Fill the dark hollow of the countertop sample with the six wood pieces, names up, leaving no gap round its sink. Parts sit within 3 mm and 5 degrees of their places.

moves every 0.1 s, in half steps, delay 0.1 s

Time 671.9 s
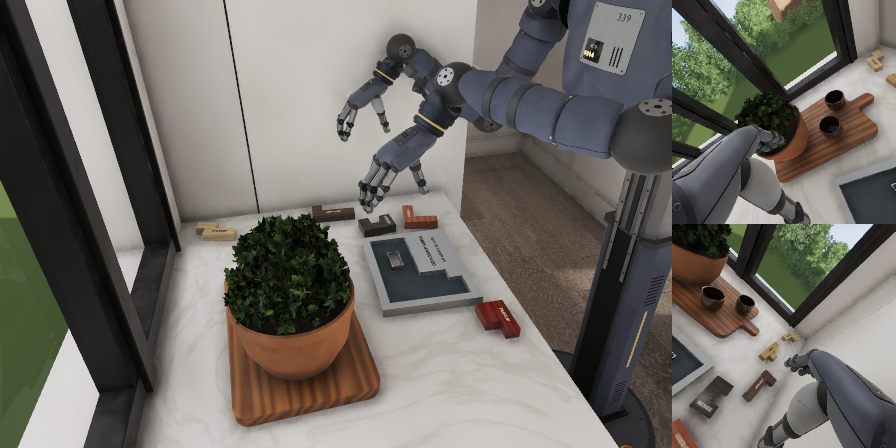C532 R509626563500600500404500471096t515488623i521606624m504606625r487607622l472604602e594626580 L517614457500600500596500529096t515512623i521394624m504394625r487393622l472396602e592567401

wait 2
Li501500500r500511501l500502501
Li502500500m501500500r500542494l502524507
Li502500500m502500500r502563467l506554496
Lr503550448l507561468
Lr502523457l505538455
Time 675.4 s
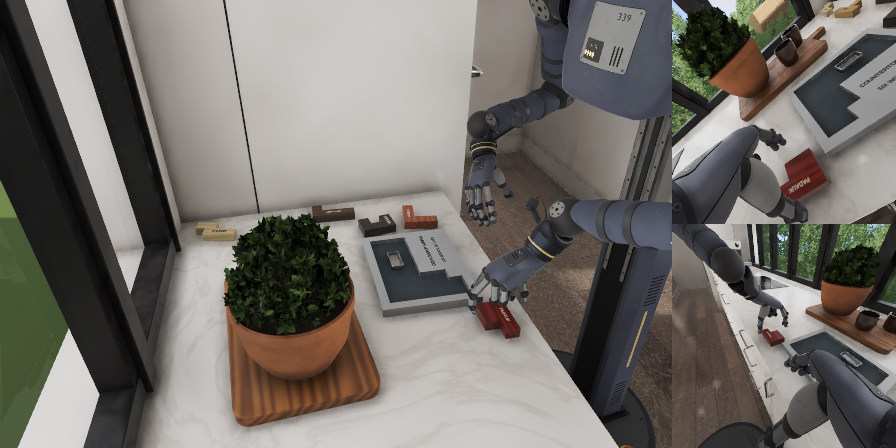C532 R588660513543582463435499424096t515488623i521606624m504606625r487607622l472604602e646619598 L569674447499600500599501513088t515505624i524401626m506402625r490460566l479461560e630592386

R508498497499498497500
R500500500
hold
hold
hold
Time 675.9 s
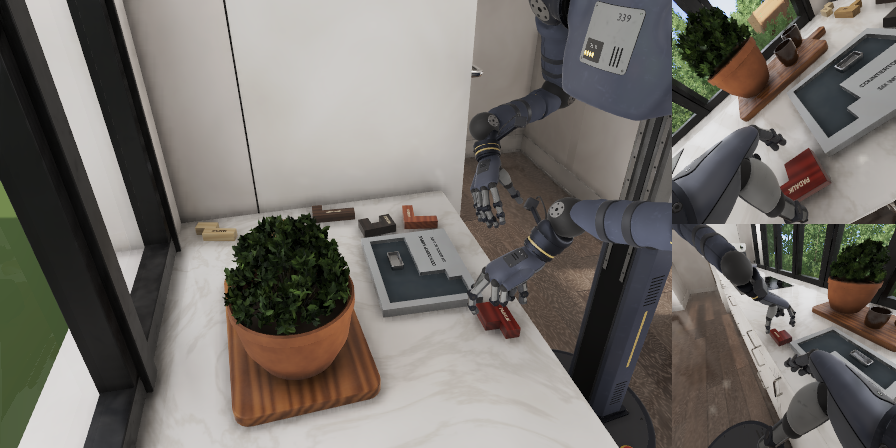C532 R591660513546581463437501423096t515488623i521606624m504606625r487607622l472604602e646619598 L569674447500600500599500513088t515505624i524401626m506402625r490460566l479461560e630592386

L500508500t500495500i500504500m500505500
L502516501t500488500i500511500m500512500
L502526501501500498500t500489500i500511500m500512500
L500532500t500489500i500511500m501512500e494510508
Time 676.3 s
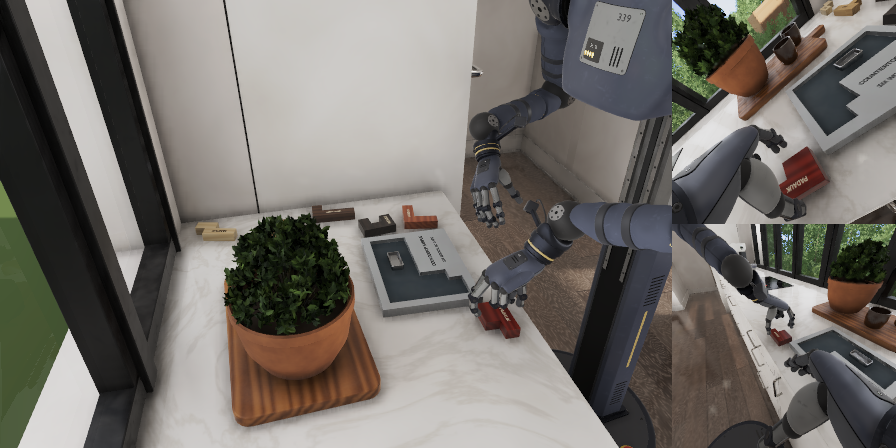C532 R591660513546581463437500423096t515488623i521606624m504606625r487607622l472604602e646619598 L569678447500600500599500514069t515495625i524411626m506412625r490460566l479461560e630594387

L500528500t500490500i500510500m501505500e494510508
L500522500t500497500i500504500m500505500e496508507
Lt500502500m500501500
Lt501489499i499505499m500507499r500500498l500500499
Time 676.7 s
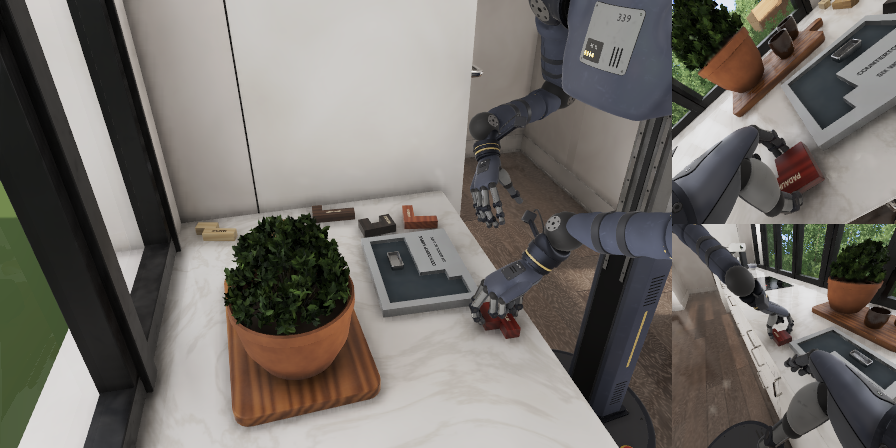C532 R591660513546581463437500423096t515488623i521606624m504606625r487607622l472604602e646619598 L569682447500600500599500514058t515490625i524417626m506418625r490460566l479461560e629595389

Lt502473496i499513499m500512498r500500497l500500497
Lt502464492i499517498m499517496r500500497
L500500500t502467493i499516498m499516496r500500497l501499497
Lt502469493i499517497m499517496r500500497
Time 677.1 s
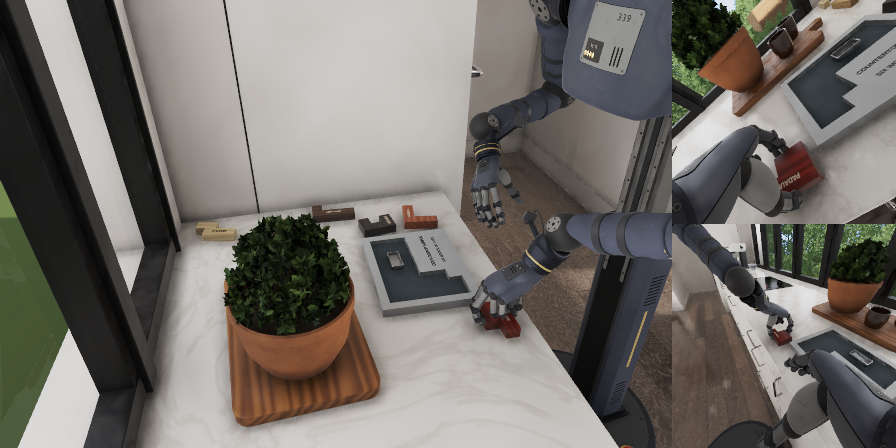C532 R591660513546581463437500423096t515488623i521606624m504606625r487607622l472604602e646619598 L569682447500600500599500513053t515487624i524419625m506419625r490460563l479460557e629595389

Lt502473495i499515498m500515497r500500497l501499498
Lt501478496i499512498m500512497r500500497l500500498
Lt501481497i499510499m500510498l500500498
Lt501485498i499508499m499508498r500499497l500500498
Lt500486499i499507500m500507499l500499498
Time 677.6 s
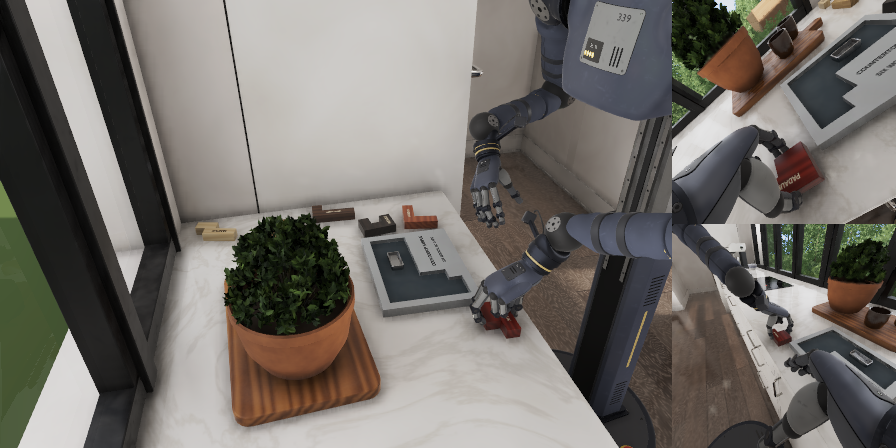C532 R591660513546581463437500423096t515488623i521606624m504606625r487607622l472604602e646619598 L569682447500600500599500514054t515489624i524420625m507420625r490460559l479460554e629595389

Lt500487499i500506500l500499498
L500498500t501485499i500507500r499499498
L500488500t501482498i500508499m499509498l500499499
L500474500r500499499
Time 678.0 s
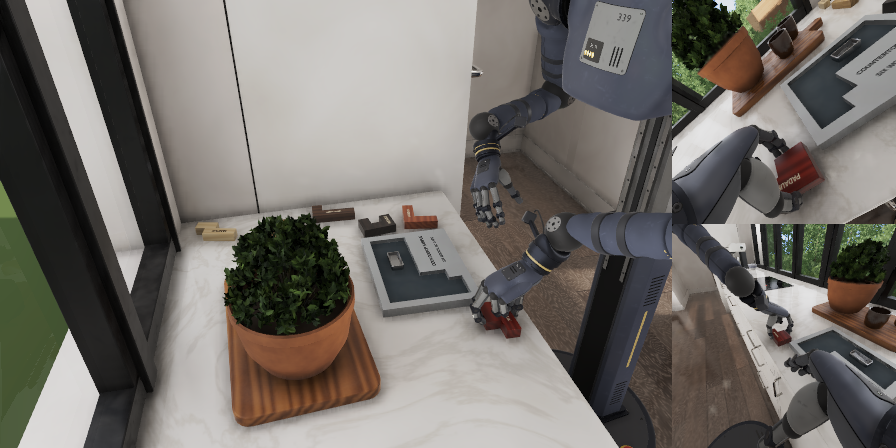C532 R591660513546581463437500423096t515488623i521606624m504606625r487607622l472604602e646619598 L569681447500600500599500513054t515489624i524420626m507419625r490458556l478458551e629595388

L500450500r500498499
L501426498500502500500i499508499
L502402496500512500500e506444465
L504390491500524500500e511426459
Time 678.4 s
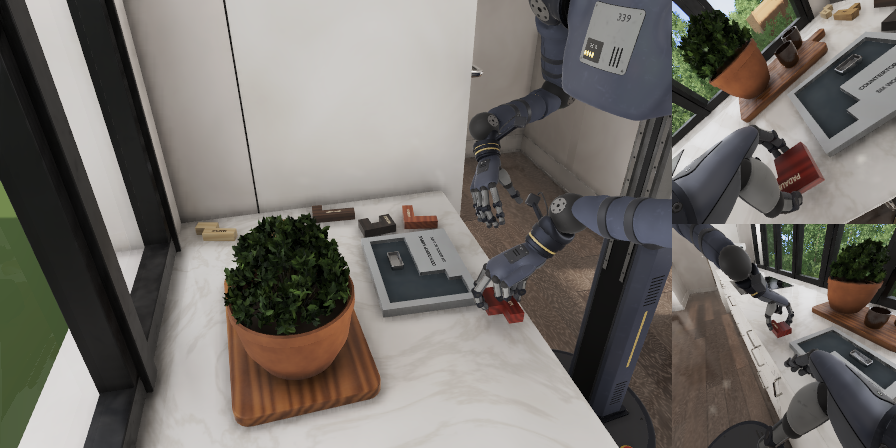C532 R591660513546581463437500423096t515488623i521606624m504606625r487607622l472604602e646619598 L569666447500600500600500510054t515489624i524420625m506420625r490457556l478458551e630587383

L510406485500544500500e529416454
L513432478500564500500e541412458
L516466472501574498500
L518496473501576498500
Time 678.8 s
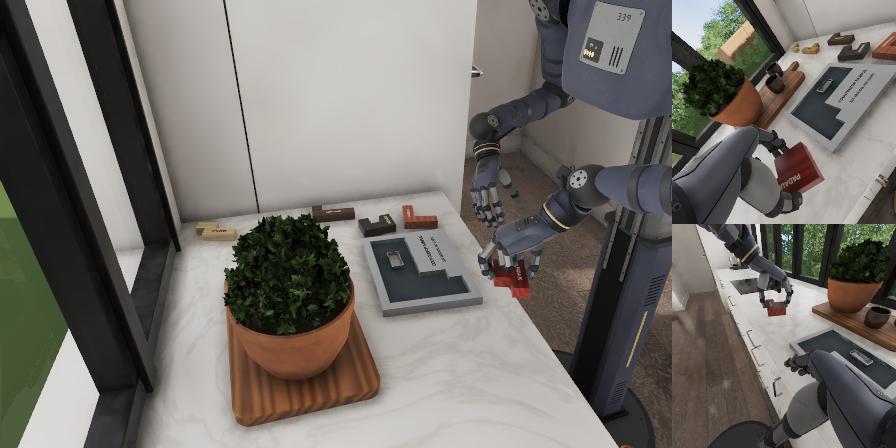C532 R591660513546581463437500423096t515488623i521606624m504606625r487607622l472604602e646619598 L571651443500600500597500475054t515489624i524420625m506420625r490457556l478458551e636574376

L513526478502568501500
L507542481502556501500
L504544487500536500500
L501534494
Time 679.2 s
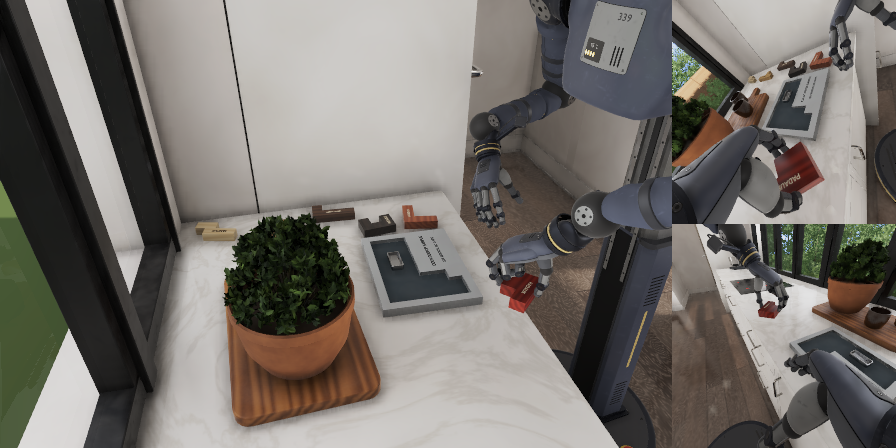C532 R591660513546581463437500423096t515488623i521606624m504606625r487607622l472604602e646619598 L574658438500600500574500433054t515489624i524420625m506420625r490457556l478458551e634562374

L503520499500504500500
L503506499
hold
hold
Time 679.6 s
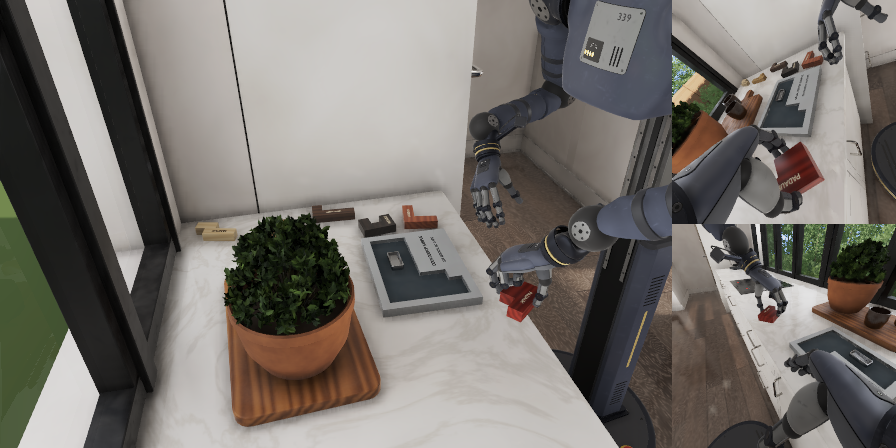C532 R591660513546581463437500423096t515488623i521606624m504606625r487607622l472604602e646619598 L574661438500600500573500431054t515489624i524420625m506420625r490457556l478458551e632563374

B500500499
B500500493
B500500482
B500500467
